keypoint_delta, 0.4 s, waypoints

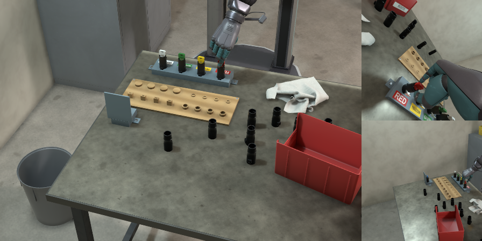R 109 1111 1574, -26 96 6, -34 -3 -94, 10, tips 15 28 122, 15 69 123, 6 37 83, -8 30 74, -18 32 65. Base. Camera 1192, -2 66 75, 100 3 0

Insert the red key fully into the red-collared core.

R489462509498500496501500504t500500500i500499500m500500501r500501504l500501505
